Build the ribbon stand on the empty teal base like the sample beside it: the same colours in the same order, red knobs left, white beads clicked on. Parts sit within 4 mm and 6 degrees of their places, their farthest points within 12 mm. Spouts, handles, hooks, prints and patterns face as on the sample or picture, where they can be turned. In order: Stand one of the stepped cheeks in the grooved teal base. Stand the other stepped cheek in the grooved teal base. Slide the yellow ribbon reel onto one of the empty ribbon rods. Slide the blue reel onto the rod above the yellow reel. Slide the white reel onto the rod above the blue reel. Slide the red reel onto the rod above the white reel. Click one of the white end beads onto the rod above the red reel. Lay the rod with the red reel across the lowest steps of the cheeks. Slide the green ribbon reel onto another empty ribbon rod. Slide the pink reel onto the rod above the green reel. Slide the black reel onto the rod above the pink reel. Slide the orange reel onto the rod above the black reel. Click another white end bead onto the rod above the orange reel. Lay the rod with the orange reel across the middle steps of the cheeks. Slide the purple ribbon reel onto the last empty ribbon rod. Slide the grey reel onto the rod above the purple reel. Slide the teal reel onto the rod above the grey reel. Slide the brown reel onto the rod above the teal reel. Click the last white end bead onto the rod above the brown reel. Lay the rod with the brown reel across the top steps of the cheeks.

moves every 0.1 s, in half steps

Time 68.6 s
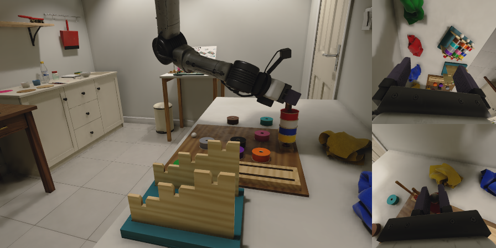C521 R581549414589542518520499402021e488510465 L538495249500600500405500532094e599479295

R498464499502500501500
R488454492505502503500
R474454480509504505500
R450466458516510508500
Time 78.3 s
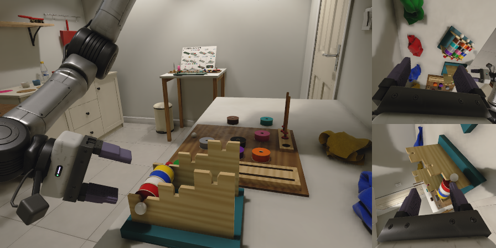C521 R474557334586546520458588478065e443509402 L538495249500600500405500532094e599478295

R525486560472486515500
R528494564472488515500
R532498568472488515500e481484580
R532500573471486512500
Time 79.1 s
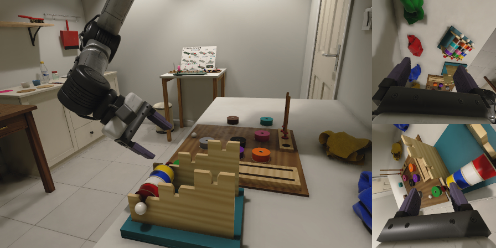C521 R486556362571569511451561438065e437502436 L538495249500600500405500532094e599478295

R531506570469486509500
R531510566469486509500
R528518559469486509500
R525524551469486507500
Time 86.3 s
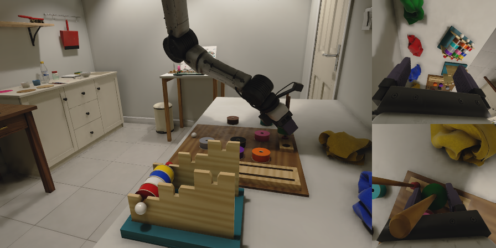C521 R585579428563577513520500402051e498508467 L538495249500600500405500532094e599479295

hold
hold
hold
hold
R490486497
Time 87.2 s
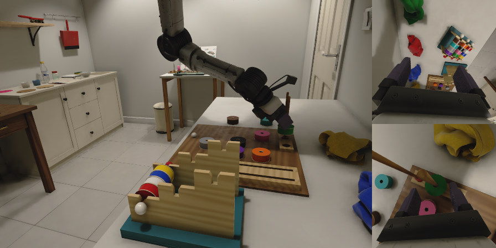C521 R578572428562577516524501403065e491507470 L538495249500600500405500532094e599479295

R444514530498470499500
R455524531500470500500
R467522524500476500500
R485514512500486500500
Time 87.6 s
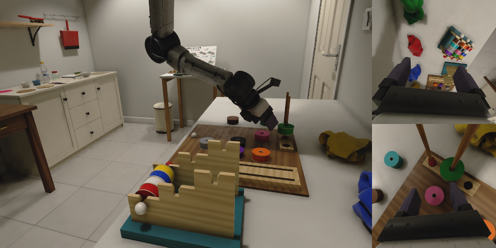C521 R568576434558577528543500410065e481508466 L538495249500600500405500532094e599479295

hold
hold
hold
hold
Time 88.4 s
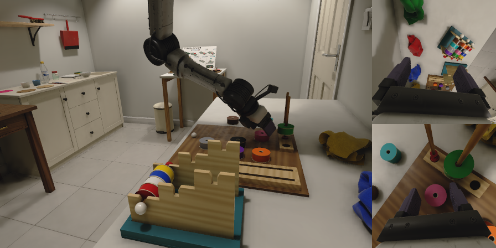C521 R567582434557577529545500411065e481510463 L538495249500600500405500532094e599478295

R500536500
R501526498
R500512500
hold
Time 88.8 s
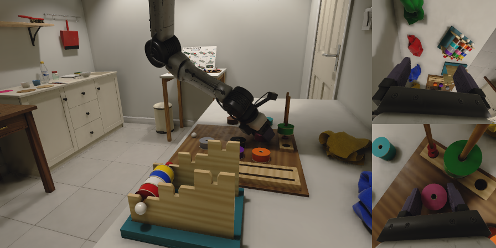C521 R567587434558576529545500411057e482511461 L538495249500600500405500532094e599478295

hold
R500500500499500502491
hold
hold
hold
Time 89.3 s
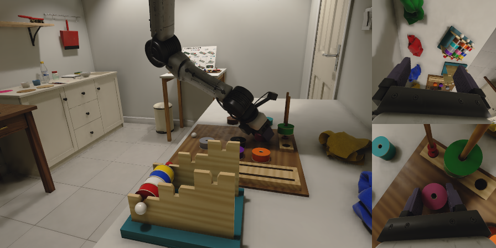C521 R567587434557577529545500411051e482511461 L538495249500600500405500532094e599478295

R500488500501500498496
R500472500
R505450496500500500500
R513432489
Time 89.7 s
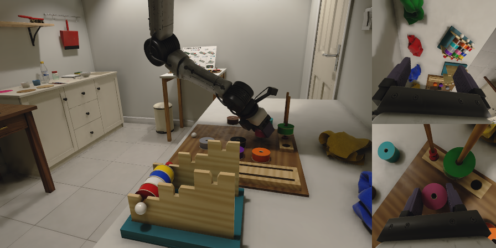C521 R568581434558576529545500411051e481510463 L538495249500600500405500532094e599478295

R518420482
R521414477e510494512
R522414475e515498506
R525414474e522500505
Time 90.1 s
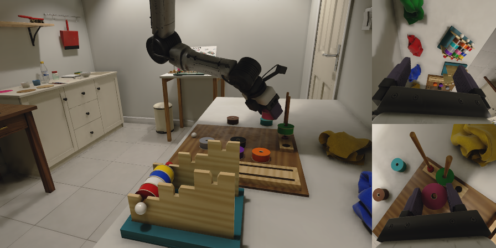C521 R572563429557577529545500411051e483508466 L538495249500600500405500532094e599478295

R524416476e529500506
R520424479e529502504
R515442483e525502499
R510464489
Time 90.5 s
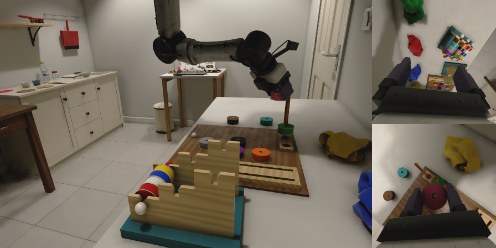C521 R576547425558577529545500411051e489508467 L538495249500600500405500532094e599479295

R505484494
hold
hold
hold
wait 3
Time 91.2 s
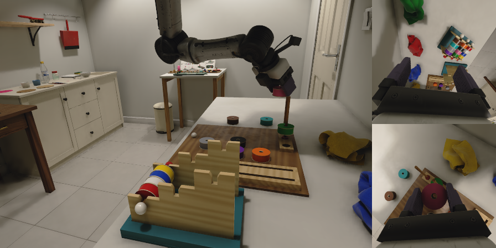C521 R577545424558576529545500411051e490509466 L538495249500600500405500532094e599478295

R512500506
R527502514
R539504520
R541508521
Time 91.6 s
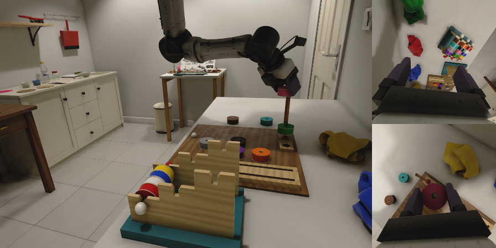C521 R583546427558576529545500411051e494508467 L538495249500600500405500532094e599478295

R528512515
R511520506
R500530500
R498542499
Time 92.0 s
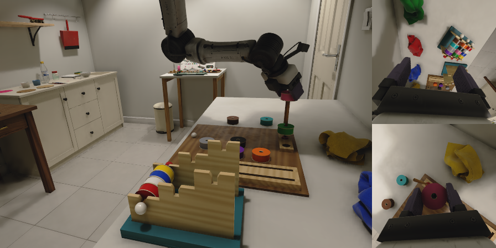C521 R585551428558576529545500411051e496508467 L538495249500600500405500532094e599478295

R498560499
R500574500e491516478
R498578499
R498572499
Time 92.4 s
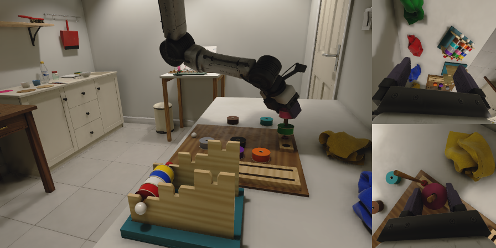C521 R585567428558576529545500411051e495511463 L538495249500600500405500532094e599479295

R500552500
R500532500500500500513
R500514500
hold
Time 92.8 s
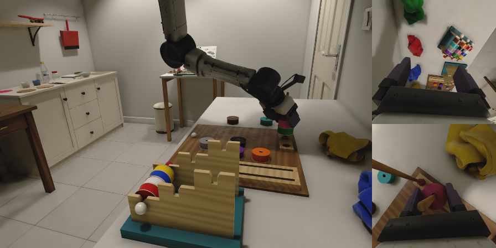C521 R585573428558576529545500411051e495512461 L538495249500600500405500532094e599479295

hold
hold
hold
hold
hold
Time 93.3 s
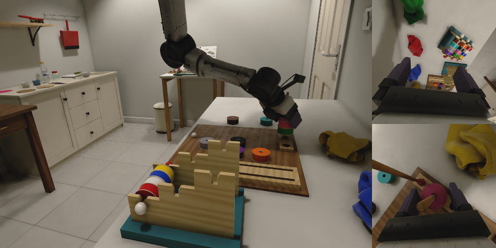C521 R585573428558576529545500411064e495512461 L538495249500600500405500532094e599479295

R491488495
R480476490
R464466486
R450466483500496500500
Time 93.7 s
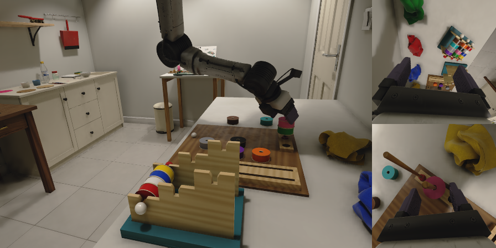C521 R580567426558576529545500411064e492512462 L538495249500600500405500532094e599479295

R430484487500490500500e438502488
R412508491500484500500e424504477
R403528492500480500500e420502472
R403536495500480500500e423500471
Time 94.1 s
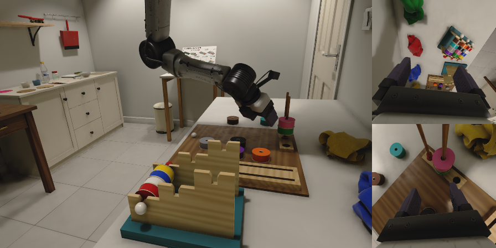C521 R561569424554576536556500417064e477512458 L538495249500600500405500532094e599478295

R407538497500480500500
R413536498500480500500
R436528498500484500500
R460518499500492500500
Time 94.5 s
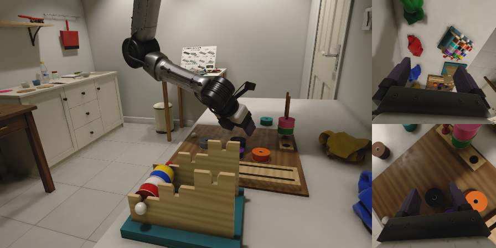C521 R546576423549576542565500424064e464511453 L538495249500600500405500532094e599479295

R482508500500496500500
R493502501
R500500500
hold
hold
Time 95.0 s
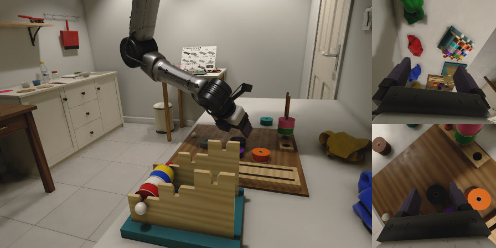C521 R543577424548576543566500425064e462511452 L538495249500600500405500532094e599479295

hold
R500510500
R502522501499500502500
R503534499
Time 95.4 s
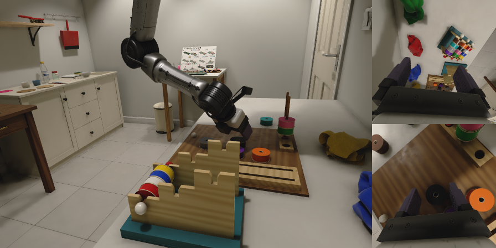C521 R543580424548577542566500425064e463511452 L538495249500600500405500532094e599479295

R503542499500500500492
R501538498
R498526499
R498512499
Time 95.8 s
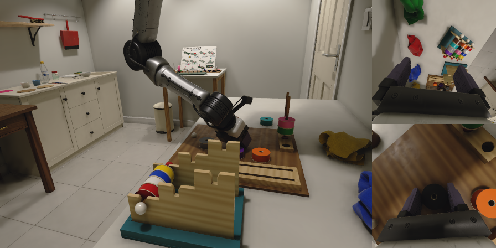C521 R544586423548577543566500425056e466513450 L538495249500600500405500532094e599479295

hold
R500500500
R500500500500500500492
hold
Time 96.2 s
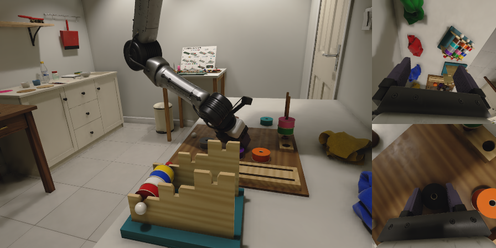C521 R544587423548577542566500425051e466513450 L538495249500600500405500532094e599479295

hold
hold
R500488500500500500497
R502472501500500500497
R513458500
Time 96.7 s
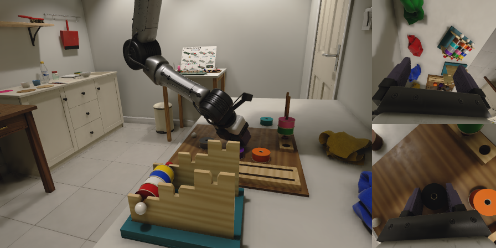C521 R544583423548577542566500425051e465512451 L538495249500600500405500532094e599479295

R527446500
R547436500
R561432500
R569430497
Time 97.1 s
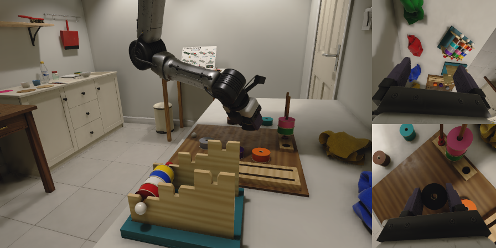C521 R555569423548577542566500425051e470513453 L538495249500600500405500532094e599479295

R569430497e549512501
R568430499e552512500
R568432499
R568432499
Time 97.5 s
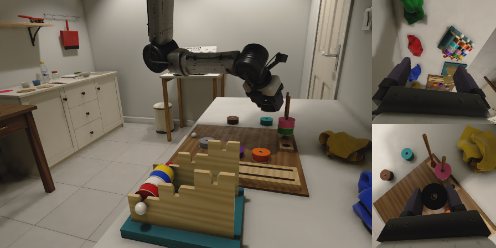C521 R569554423548577542566500425051e481515454 L538495249500600500405500532094e599479295

R562438498
R546454499
R529470501
R512486499
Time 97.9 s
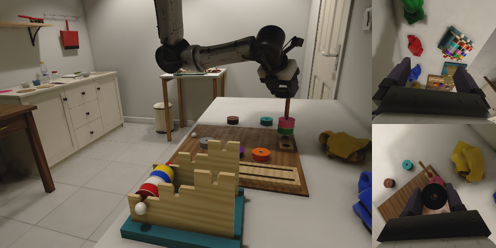C521 R578545423548577542566500425051e492516454 L538495249500600500405500532094e599479295

hold
R500500500
hold
hold
hold
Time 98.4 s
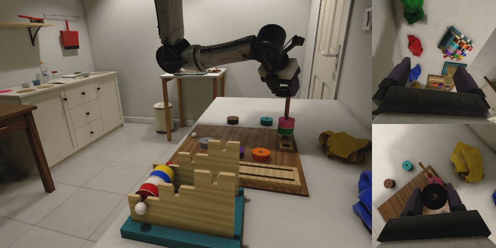C521 R578545423548577542566500425051e492516454 L538495249500600500405500532094e599479295

hold
R511500510
R525502522
R533504528
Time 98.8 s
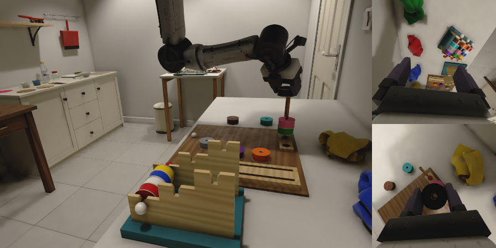C521 R581545426548577542566500425051e494515455 L538495249500600500405500532094e599479295

R531508527
R520514517
R508522506
R498538499
